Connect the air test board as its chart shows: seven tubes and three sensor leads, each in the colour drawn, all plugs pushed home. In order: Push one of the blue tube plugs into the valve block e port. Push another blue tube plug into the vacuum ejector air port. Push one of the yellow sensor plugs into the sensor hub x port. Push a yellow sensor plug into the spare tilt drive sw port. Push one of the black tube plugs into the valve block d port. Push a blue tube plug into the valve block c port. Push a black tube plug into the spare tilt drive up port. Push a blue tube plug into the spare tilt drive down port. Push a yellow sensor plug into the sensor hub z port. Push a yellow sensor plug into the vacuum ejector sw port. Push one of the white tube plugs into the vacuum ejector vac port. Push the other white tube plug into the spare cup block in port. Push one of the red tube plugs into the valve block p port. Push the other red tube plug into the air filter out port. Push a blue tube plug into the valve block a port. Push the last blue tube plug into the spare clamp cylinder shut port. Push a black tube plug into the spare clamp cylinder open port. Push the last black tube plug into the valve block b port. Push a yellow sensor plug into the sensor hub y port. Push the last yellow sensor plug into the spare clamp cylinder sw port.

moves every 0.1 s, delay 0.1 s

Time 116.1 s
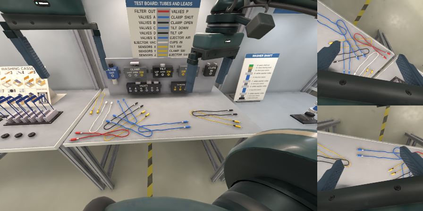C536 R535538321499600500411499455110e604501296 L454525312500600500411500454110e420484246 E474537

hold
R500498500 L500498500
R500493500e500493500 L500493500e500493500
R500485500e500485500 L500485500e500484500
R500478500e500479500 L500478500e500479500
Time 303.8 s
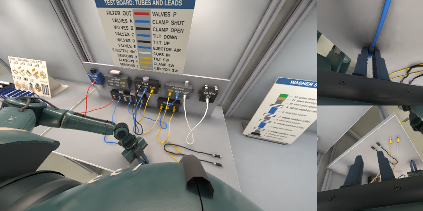C545 R622582258472593525432500426028e621558176 L486648290544582464563500578011e398564303 E515545

L491462507500494500500
L482450514500488501500
L470449524501481502500
L460454533502475504500
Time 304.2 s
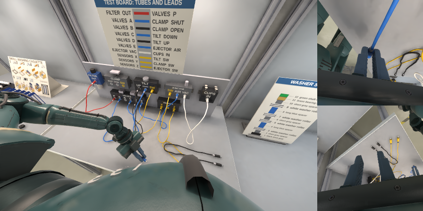C545 R622582258472593525432500426028e621558176 L482634293547583469556500583011e390555298 E515545

L453461539502471505500
L450467543502471506500
L448472545501470506500
L448475547500470505500
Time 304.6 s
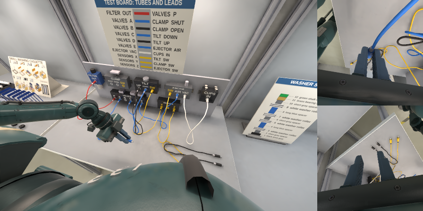C545 R622582258472593525432500426028e621558176 L461616311548587493514500599011e375543273 E515545

L448478548500469503500
L448480550500468502500
L449482552500466500500
L452484555501464498500
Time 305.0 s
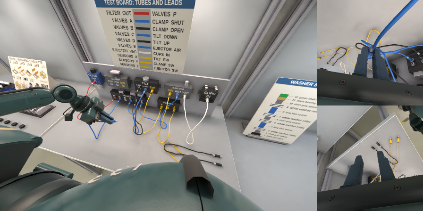C545 R622582258472593525432500426028e621558176 L439607332543589514468500595011e373540264 E515545

L455487558502461496500
L461489562504458495500
L472494567507456495500
L485499569508458495500
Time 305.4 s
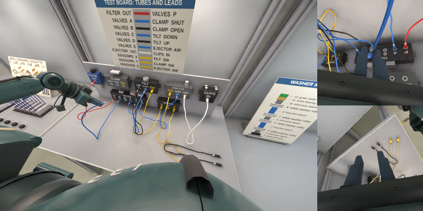C545 R622582258472593525432500426028e621558176 L420602357531586540421500561011e374541269 E515545

L499503564506469497500e516506544
Re500497499 L508505555503481499500e520504546
L510505539
L507503524501498500500
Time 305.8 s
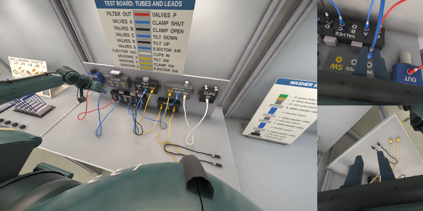C545 R622582258472593525432500426028e621557175 L419603382515582555403500525011e381543286 E515545

L504502510
hold
hold
hold
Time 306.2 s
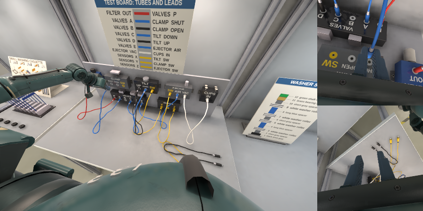C545 R622582258472593525432500426028e621557176 L420604386514582556403500525011e382543289 E515545

hold
L499500506
L498500513500499500500
L498500516
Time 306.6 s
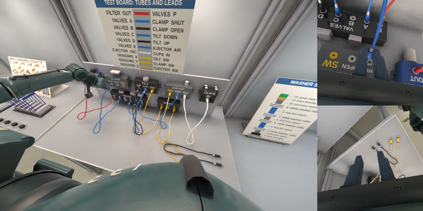C545 R622582259472593525432500426028e621557176 L420604387514582556403500525011e383543289 E515545

L500500515
L501499512
L503499511
L504499510501500500500
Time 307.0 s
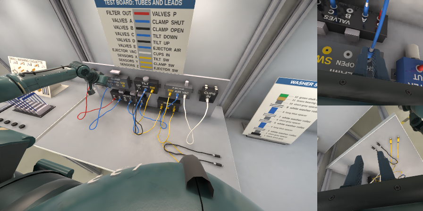C545 R622582258472593525432500426028e621557176 L420604393514582556403500524011e386544295 E515545

L505498510
L506498513503501499500
L508497515
L509497517
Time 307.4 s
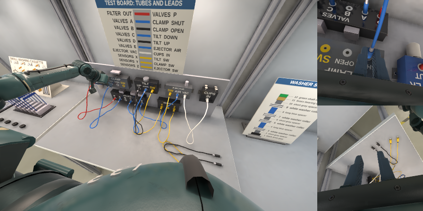C545 R622582259472593526432500426028e621557176 L420604395514582555403500524011e388544297 E515545

L510497519505500499500
hold
L509497516505501498500
hold
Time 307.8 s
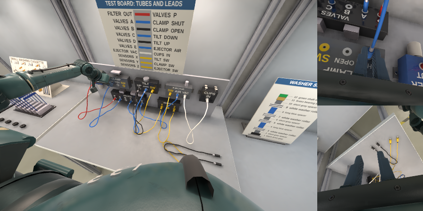C544 R622582259472593526432500426028e621557177 L421604397512583555403499523011e389545299 E515545

hold
hold
L505498508504501498500
L500499501502501499517
L500499500
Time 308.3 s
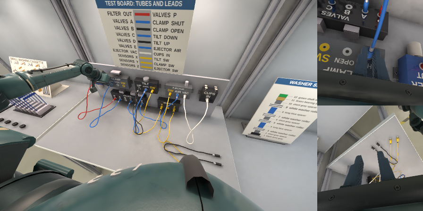C545 R622582259472593526432500426028e621557176 L421603396513583555403500524011e388544297 E515545

hold
hold
L499500498
L498496492
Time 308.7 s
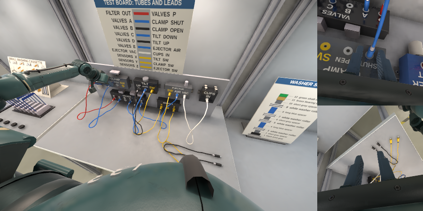C545 R622582258472593525432500426028e621557176 L420603396514582556403500524028e387544296 E515545

L496489483
L495481467500503500500
L497477452499507500500
L510476445498512501500
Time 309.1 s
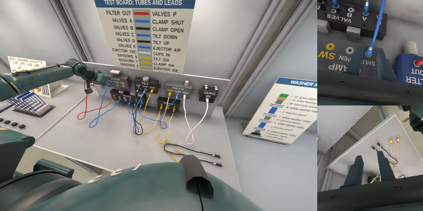C545 R622582258472593525432500426028e621557175 L419598385515582555404500527028e380542284 E515545

L525479443497517502500
L540484448496519502500
L549488453496519502500
L556491458496518502500
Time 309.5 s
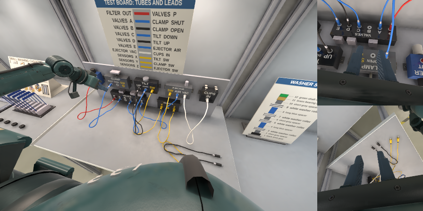C545 R622582259472593525432500426028e621557176 L431589363525584547413499549028e376541275 E515545

L559494462497517502500
L562497465497516501500
Re500500500 L562499467497515501500e514496530
L562500469498514501500
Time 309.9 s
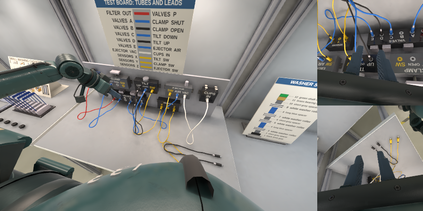C545 R622582258472593525432500426028e621557176 L456587348533587537427500568028e379540283 E515545

L562501471499513501500
L563505471499513501500
L563506472499513500500
L563507473499512500500e544498544
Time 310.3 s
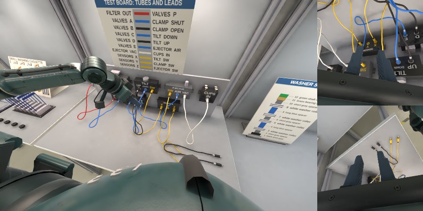C545 R622582258472593525432500426028e621557176 L482588335538588528441499581028e392540301 E515545

L563508473500512500500
L563509474500513499500
L563512475500513499500
L562514476500513499500
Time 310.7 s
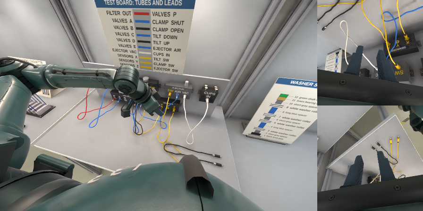C545 R622582258472593525432500426028e621557176 L509592325543588521457500590028e414541318 E515545

L562516476500513498500e561509521
Re500502501 L561518476500513498500e559511515
L561520477501513497500e558513510
L560524478501514497500
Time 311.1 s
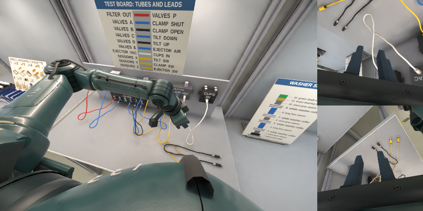C545 R622583259472593525432500426028e621558176 L532599316547587514472500596028e433545325 E515545

L559526479501515497500
L556532480500516496500
L553537482500516496500
L547543485500517495500
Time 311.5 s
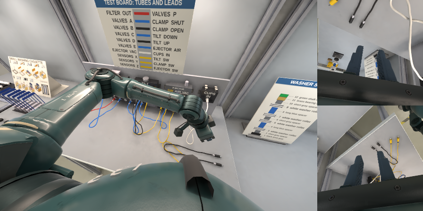C545 R622582258472593525432500426028e621558176 L557609307552585503493500600028e457553325 E515545

L539549487500518496500
L526551492501515497500e525527484
L515548497501510498500e516523486
L505536500500505499500
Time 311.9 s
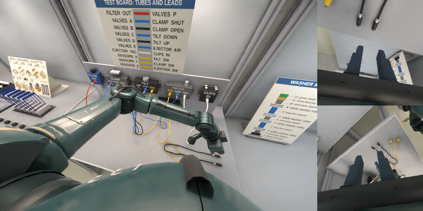C545 R622582258472593525432500426028e621558176 L575631301555582489519500598028e473568317 E515545

L500524502
L499511502
hold
L500500501
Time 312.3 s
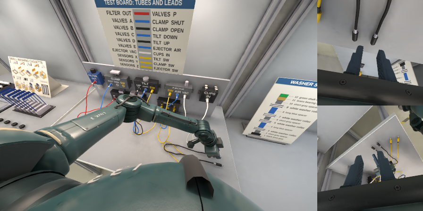C545 R622582258472593525432500426028e621558176 L576640301556582487522500597028e474571315 E515545

hold
L500501501500500500490
L503503500
L506506500
L508509500501499500500
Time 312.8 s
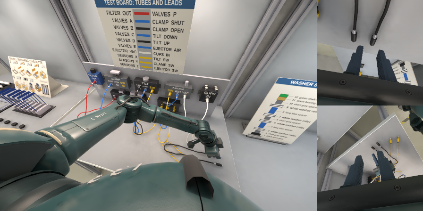C545 R622582258472593525432500426028e621558176 L576641301556582487522500597028e475572315 E515545

L508511500
L507512500
L506512501
L504512500
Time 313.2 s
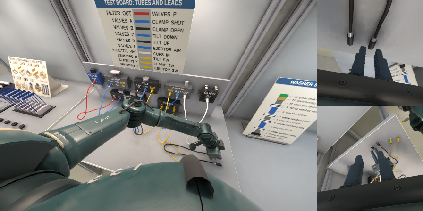C545 R622582258472593525432500426028e621558176 L580646301556582488522500598018e479575311 E515545

L503510501
L501507500
L500504500
L498502501
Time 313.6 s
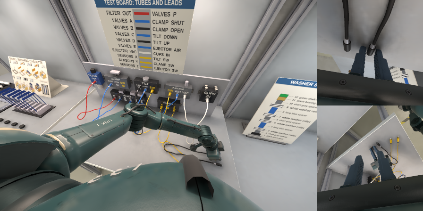C545 R622582258472593525432500426028e621558176 L581649301556582488522500598018e480577310 E515545

L497502501
L494502502500500501500
L492502502
L492502502
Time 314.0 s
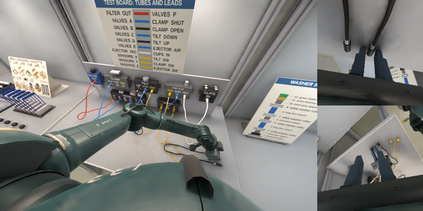C545 R622582258472593525432500426028e621558176 L579649301556582488522500598018e479577311 E515545

L494502502
hold
L497502502
hold
hold
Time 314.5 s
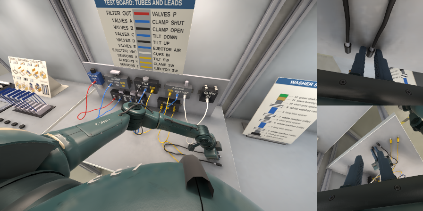C545 R622582258472593525432500426028e621558176 L578649301556582488522500598018e478577311 E515545

L498503502
L498503502500500501482
hold
hold
L499503503
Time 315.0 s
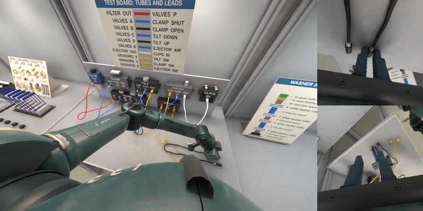C545 R622582259472593525432500426028e621558176 L578649301556582487522501598011e478577311 E515545

L499502502
L496495500
L490486496e490488511
L475475489e475482519
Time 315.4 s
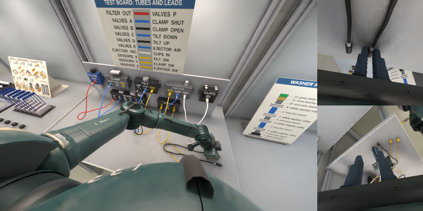C545 R622582258472593525432500426028e621558176 L576646300555582488521500598011e476575313 E515545

L457471486
L444473488
L437477491
L434482495
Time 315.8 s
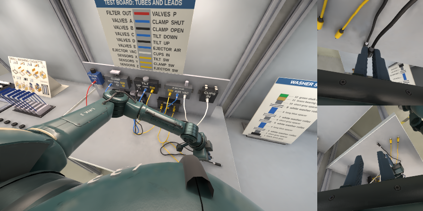C545 R622582258472593525432500426028e621558176 L558636296556582488521499598011e462570320 E515545

L433485498500501500500e436485504
L432487500e434480499
L432488502
L432489504
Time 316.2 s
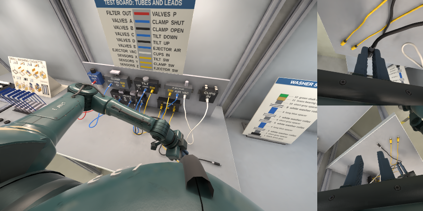C545 R622582258472593525432500426028e621558176 L527629295556582488522499598011e427561320 E515545

L432490506500498501500
L431490508499495501500
L432490511499493501500
L432491513499492501500
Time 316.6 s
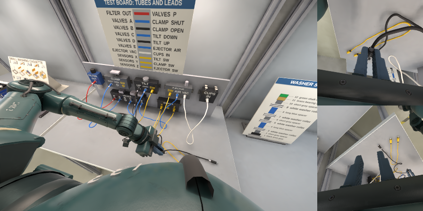C545 R622582258472593525432500426028e621558176 L501625297556582490517500599011e405554311 E515545

L432491515499490502500
L432490517499488503500
L432489519500487503500
L433488522501485504500
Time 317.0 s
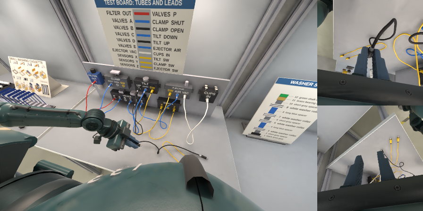C545 R622582258472593525432500426028e621558176 L470620304555584499499502600011e377544277 E515545

L433488525501482505500e482495432
L435487530500480505500
L438486534500478504500
L442485540500475503500
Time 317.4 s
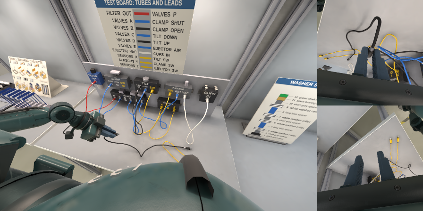C545 R622582258472593525432500426028e621558176 L443614316547587514471500596011e371542254 E515545

L447484545500472502500
L457482553500469500500e501504504
L468482560501467498500
L483483567503466497500
